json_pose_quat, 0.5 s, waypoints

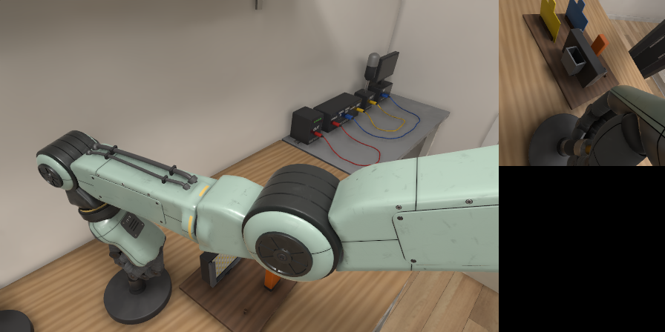R 744 104 110, 34 15 -93, -84 -39 -38, 22, tips 20 34 148, 31 74 150, 8 77 150, -13 52 68. Base. Camera 336 297 641, 45 -67 -59, -82 -58 3
{"arm": {"position": [0.744, 0.104, 0.110], "rotation": [0.160, -0.828, 0.527, -0.106], "gripper": 0.022, "thumb": [0.020, 0.034, 0.148], "index": [0.031, 0.074, 0.150], "middle": [0.008, 0.077, 0.150], "ring": [-0.013, 0.052, 0.068]}, "base": [0.000, 0.000, 0.000]}

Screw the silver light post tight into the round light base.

{"arm": {"position": [0.744, 0.103, 0.110], "rotation": [0.190, -0.934, 0.295, -0.060], "gripper": 0.029, "thumb": [0.019, 0.030, 0.148], "index": [0.031, 0.079, 0.149], "middle": [0.008, 0.082, 0.150]}}
